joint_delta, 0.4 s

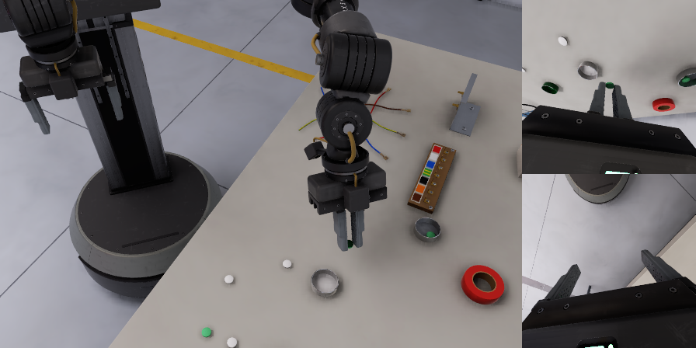R joints 118 1 -107 102 -67 24 -168, 457 -5 185, 0 0 -100, 0 100 0, 110. L joints 84 33 -81 52 -67 -15 104, 749 374 73, 42 0 -91, 0 100 0, 14. Torso joints 727. Camera 1111 126 716, -63 18 -75, 28 96 -1

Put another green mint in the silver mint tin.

L503556495411521567371496
